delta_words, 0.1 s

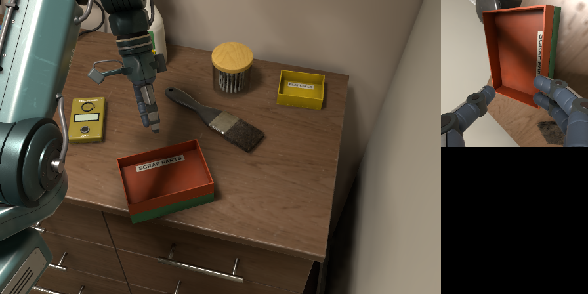R -119 662 583, 18 83 -53, -26 56 79, 38, tips 0 -26 122, 10 25 123, -10 26 123. Camera 802, 0 78 62, 100 -1 0

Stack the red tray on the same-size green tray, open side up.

R up 4 tipaway 0 open 1t500500500i500500500m500500500
